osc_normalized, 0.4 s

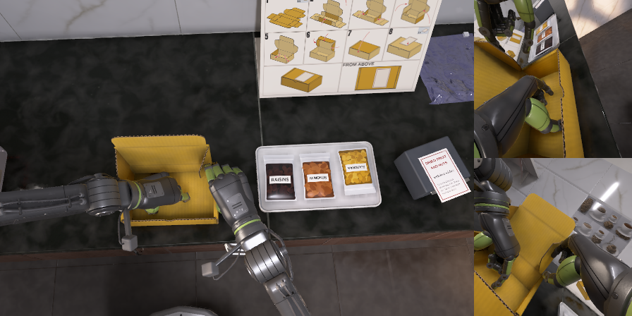R 543 -61 980, 58 40 -71, 59 40 70, 21, tips 15 21 125, 15 71 125, 6 43 74, -10 40 66, -21 39 60. L 494 40 867, 1 0 -100, -50 87 0, 40, tips 15 -9 124, 15 -85 125, 7 -44 74, -10 -40 66, -21 -39 59. Base. Camera 296 -143 1842, 33 4 -94, 14 -99 1

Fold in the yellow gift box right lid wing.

[0.044, 0.139, -0.016, 0.126, -0.180, -0.168, 0.54, 0.000, 0.000, 0.000, 0.000, 0.000, 0.000, 0.000, 0.000, 0.000, 0.000, 0.000, 0.000, 0.000, 0.000, 0.000, -0.002, 0.003, 0.000, 0.000, 0.000, 0.000, 0.10, 0.000, 0.000, 0.000, 0.000, 0.000, 0.000, 0.000, 0.000, 0.000, 0.000, 0.000, 0.000, 0.000, 0.000, 0.000, 0.000, 0.000, 0.000]
